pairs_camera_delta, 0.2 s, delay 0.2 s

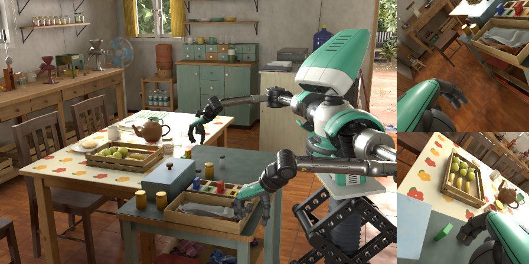R -5 45 2010, 2 96 30, -76 -18 63, 37, tips 15 21 124, 24 73 125, 6 73 126, -10 41 66, -22 39 60. L 157 249 1197, 3 95 30, 80 16 -58, 57, tips 15 -11 124, 24 -83 125, 6 -83 125, -10 -40 66, -22 -39 59. Base. Camera 1594, -2 -96 -29

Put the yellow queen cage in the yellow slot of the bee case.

R: position x=-34 y=-15 z=+84 rotation rx=+0.0 ry=+4.3 rz=+1.5 grip=+1 thumb thumb_x=+0 thumb_y=+0 thumb_z=+1 index index_x=+0 index_y=+0 index_z=+0 middle middle_x=+0 middle_y=-1 middle_z=+0 ring ring_x=+0 ring_y=+0 ring_z=+0 little little_x=+0 little_y=+0 little_z=+0 | L: position x=+0 y=+0 z=+0 grip=+1 thumb thumb_x=+0 thumb_y=-1 thumb_z=+0 index index_x=+0 index_y=+0 index_z=+0 middle middle_x=+0 middle_y=+0 middle_z=+0 ring ring_x=+0 ring_y=+0 ring_z=+0 little little_x=+1 little_y=+0 little_z=-1 | base forward=+0 left=+0 turn_left=+0.0
